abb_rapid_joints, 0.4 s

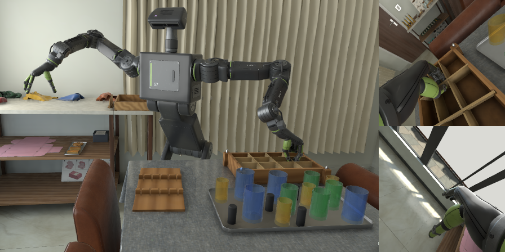R joints 31 120 -37 119 77 -55 63, 354 -524 1008, 0 0 -100, 78 -63 0, 96, tips 15 -12 123, 21 106 124, 4 106 125, -13 107 122, -28 104 102. L joints 68 102 -99 106 52 -83 132, 219 637 808, 0 3 -100, 42 -91 -3, 0, tips 15 -41 123, 22 -56 124, 4 -55 123, -10 -40 66, -21 -39 60. Torso joints 375. Base. Camera 1454 669 1219, -91 -35 -24, -37 93 4
T_ROB_R: MoveAbsJ [31.0,119.5,-37.1,119.3,77.4,-54.6,63.3], vmax, fine, tool0;
T_ROB_R: g_MoveTo 96.0;
T_ROB_R: Set_thumb [15.0,-12.0,123.1];
T_ROB_R: Set_index [21.1,105.7,124.2];
T_ROB_R: Set_middle [4.0,106.3,125.3];
T_ROB_R: Set_ring [-12.5,106.7,121.6];
T_ROB_R: Set_little [-28.1,104.4,102.2];
T_ROB_L: MoveAbsJ [68.3,101.7,-98.7,106.4,52.3,-83.2,131.7], vmax, fine, tool0;
T_ROB_L: g_MoveTo 0.0;
T_ROB_L: Set_thumb [15.4,-40.5,122.7];
T_ROB_L: Set_index [22.2,-55.8,124.1];
T_ROB_L: Set_middle [4.2,-54.5,122.6];
T_ROB_L: Set_ring [-9.6,-40.0,66.1];
T_ROB_L: Set_little [-21.1,-39.1,59.5];
Set_torso [375.1];
Set_base [0.0,0.0,0.0];

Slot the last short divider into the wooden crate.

T_ROB_R: Set_thumb [14.9,-12.0,123.1];
T_ROB_L: MoveAbsJ [68.2,101.6,-98.8,106.3,52.3,-83.0,131.8], vmax, fine, tool0;
T_ROB_L: g_MoveTo 6.3;
T_ROB_L: Set_thumb [15.5,-36.9,123.1];
T_ROB_L: Set_index [22.5,-59.6,124.4];
T_ROB_L: Set_middle [4.1,-58.1,122.9];
T_ROB_L: Set_ring [-9.7,-40.1,65.3];
T_ROB_L: Set_little [-20.8,-39.2,58.9];
Set_base [-0.1,0.1,0.0];
